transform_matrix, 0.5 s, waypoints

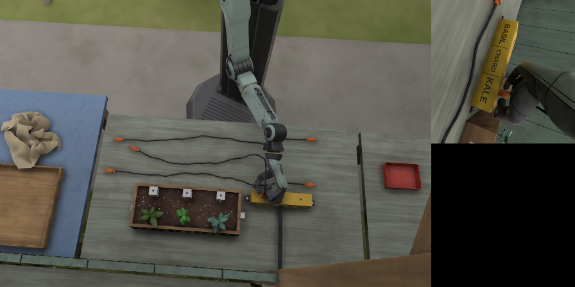R 586 395 67, 83 -26 -49, 29 96 -1, 14, tips 22 33 129, 23 80 130, 8 52 84, -14 50 74. Base. Camera 925 370 1457, -31 -16 -94, -46 89 0
matrix: -0.471 0.286 0.835 0.586 0.128 0.958 -0.256 0.395 -0.873 -0.013 -0.488 0.067; gripper: 0.014; thumb: 0.022 0.033 0.129; index: 0.023 0.080 0.130; middle: 0.008 0.052 0.084; ring: -0.014 0.050 0.074
base: 0.000 0.000 0.000

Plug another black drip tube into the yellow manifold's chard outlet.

matrix: -0.590 0.633 0.501 0.459 0.529 0.772 -0.352 0.463 -0.610 0.058 -0.791 0.089; gripper: 0.012; thumb: 0.022 0.034 0.129; index: 0.023 0.078 0.130; middle: 0.008 0.052 0.089; ring: -0.013 0.049 0.079
